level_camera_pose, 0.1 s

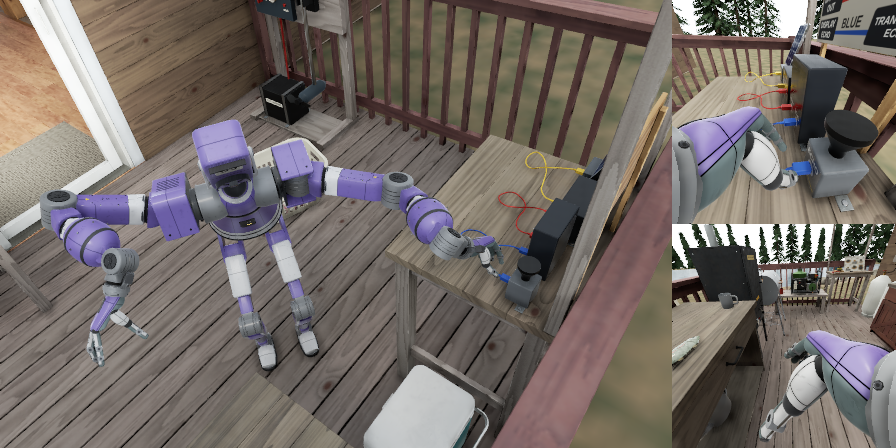R -654 1102 672, 35 82 -46, -80 0 -61, 96, tips 15 -12 123, 21 106 124, 4 106 125, -13 107 122. L 350 1176 921, 49 82 -27, -49 0 -87, 20, tips 15 -22 125, 15 -71 125, 6 -43 74, -10 -40 66. Base. Camera 1256, -7 72 69, 100 10 0
R336775418535582454420500439096t500500500i500500500m500500500r500500500 L587794480549582473451500413020t500500500i500500500m500500500r500500500 B500500500

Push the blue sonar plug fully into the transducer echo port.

L582786485548582470447500415034t500511500i500488500m500500499r500500499
